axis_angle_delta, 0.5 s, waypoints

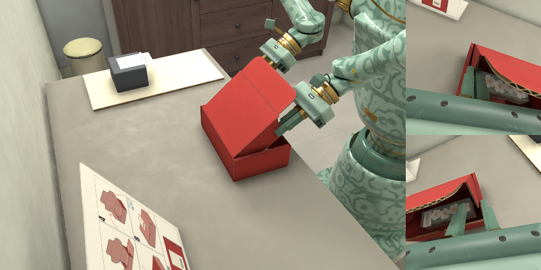R 535 -105 138, 80 1 -60, -5 -99 -9, 29. L 563 107 125, 83 1 -56, 6 -100 7, 1. Base. Camera 952 689 703, -24 -72 -66, -94 34 -3

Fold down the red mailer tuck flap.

right position: -1.7 -5.7 1.7; rotation: 0.80 0.59 0.14 34.1; gripper: 3.9
left position: 0.0 0.0 -0.6; rotation: 0.05 1.00 -0.07 2.7; gripper: 0.0
base: 0.0 0.0 0.0
